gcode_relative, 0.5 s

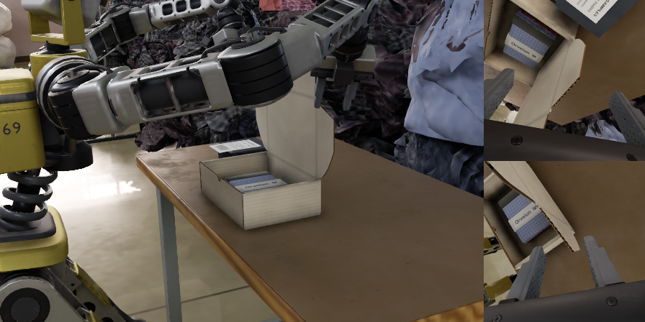R 515 -188 252, 8 50 -86, 92 -36 -12, 45. L 495 180 252, 8 -47 -88, 93 36 -11, 110. Base. Camera -71 -1190 483, 35 89 -29, 93 -38 -4

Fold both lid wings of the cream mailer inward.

T1 G91 G1 X0.3 Y4.2 Z-5.3 A0.2 B1.2 C-2.2 S45.0
T2 G91 G1 X10.4 Y-5.6 Z-5.3 A-1.3 B1.5 C2.9 S110.0
